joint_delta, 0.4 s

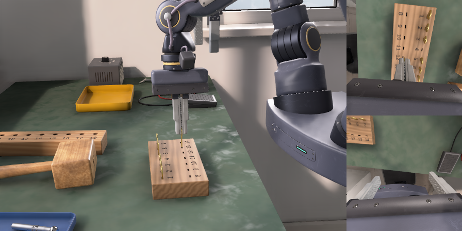R joints -27 11 5 102 -18 78 38, 363 -101 1024, 0 0 -100, 0 -100 0, 110. L joints -27 38 -8 91 -25 62 116, 483 99 888, 2 15 -99, 99 -15 0, 1. Torso joints 439. Camera 696 912 1200, -22 -92 -32, -97 24 -3

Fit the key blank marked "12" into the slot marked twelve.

R500500500501500499500500 L499504499511499488507499
